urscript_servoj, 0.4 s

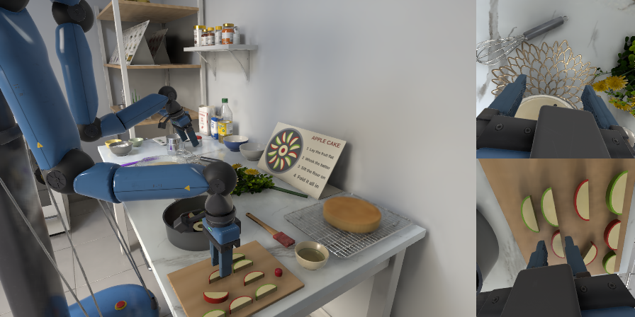R joints 14 5 90 0 -95 -33, 455 -312 40, 0 0 -100, 32 -95 0, 32. L joints 25 -8 122 0 -91 0, 421 377 156, 35 16 -92, 43 -90 0, 94. Torso joints 729. Base. Camera 382 -851 502, 20 92 -34, 98 -21 0
servoj([0.2520, 0.0863, 1.5643, 0.0008, -1.6510, -0.5821]) # right
rq_move(169) # right
servoj([0.4441, -0.1447, 2.1273, 0.0033, -1.5846, 0.0046]) # left
rq_move(0) # left
set_torso([0.729])
set_base([0.000, 0.000, 0.0000])

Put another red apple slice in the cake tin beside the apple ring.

servoj([0.2525, 0.0867, 1.5183, 0.0009, -1.6056, -0.5827]) # right
rq_move(177) # right
